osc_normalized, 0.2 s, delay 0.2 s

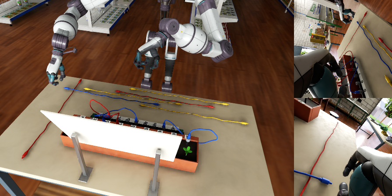R 676 -543 46, 0 0 -100, 98 -18 0, 8, tips 24 38 133, 26 79 136, 9 54 93. L 690 13 246, 62 17 -77, -27 96 0, 13, tips 24 -35 133, 26 -81 135, 9 -55 93. Base. Camera 1590 177 861, -74 -13 -66, -20 98 4

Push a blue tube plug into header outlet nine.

[0.001, 0.085, -0.090, 0.002, 0.001, 0.041, 0.86, 0.000, 0.000, 0.000, 0.000, 0.000, 0.000, 0.000, 0.000, 0.000, 0.000, 0.000, 0.000, 0.000, 0.000, 0.000, 0.78, 0.000, 0.000, 0.000, 0.000, 0.000, 0.000, 0.000, 0.000, 0.000, 0.000, 0.000, 0.000]
